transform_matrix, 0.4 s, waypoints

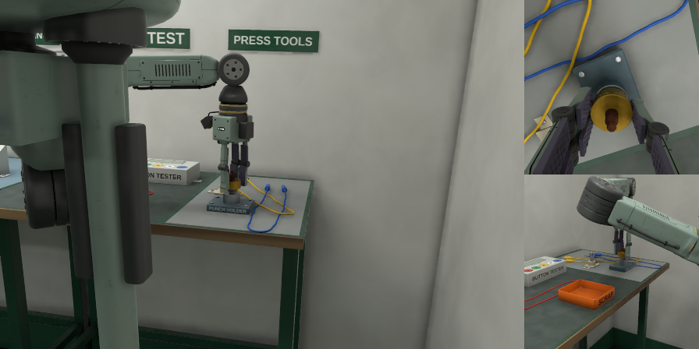R 600 -150 71, 0 0 -100, -92 38 0, 40. Camera -274 -361 301, 96 15 -23, 17 -99 4
matrix: -0.383 -0.924 -0.001 0.600 -0.924 0.383 0.000 -0.150 0.001 0.001 -1.000 0.071; gripper: 0.040

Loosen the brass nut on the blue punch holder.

matrix: -0.303 -0.953 -0.001 0.600 -0.953 0.303 0.000 -0.150 0.001 0.001 -1.000 0.071; gripper: 0.055
